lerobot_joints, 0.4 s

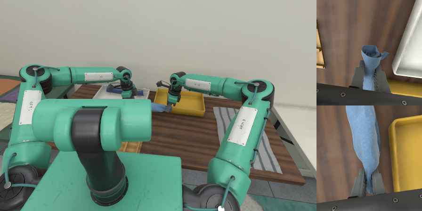R joints 115 30 -119 89 -60 66 -41, 644 -123 80, 0 21 -98, 100 -2 0, 12. L joints 112 25 -115 85 -60 69 -44, 650 83 81, -2 -21 -98, 100 -9 -1, 18. Torso joints 471. Base. Camera -110 -107 698, 78 4 -62, 8 -100 4
{"right_j1.pos": 114.9, "right_j2.pos": 29.8, "right_j3.pos": -119.0, "right_j4.pos": 89.0, "right_j5.pos": -59.6, "right_j6.pos": 66.4, "right_j7.pos": -40.9, "right_grip.pos": 10, "left_j1.pos": 111.6, "left_j2.pos": 25.3, "left_j3.pos": -114.5, "left_j4.pos": 84.8, "left_j5.pos": -60.2, "left_j6.pos": 69.1, "left_j7.pos": -44.5, "left_grip.pos": 16, "t1.pos": 471.5, "forward.pos": 0.0, "left.pos": 0.0, "turn_left.pos": 0.0}

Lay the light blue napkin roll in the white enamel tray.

{"right_j1.pos": 114.8, "right_j2.pos": 29.8, "right_j3.pos": -119.0, "right_j4.pos": 88.9, "right_j5.pos": -59.5, "right_j6.pos": 66.4, "right_j7.pos": -41.0, "right_grip.pos": 10, "left_j1.pos": 111.5, "left_j2.pos": 25.3, "left_j3.pos": -114.5, "left_j4.pos": 84.7, "left_j5.pos": -60.1, "left_j6.pos": 69.1, "left_j7.pos": -44.5, "left_grip.pos": 16, "t1.pos": 471.5, "forward.pos": 2.8, "left.pos": 16.8, "turn_left.pos": 0.0}
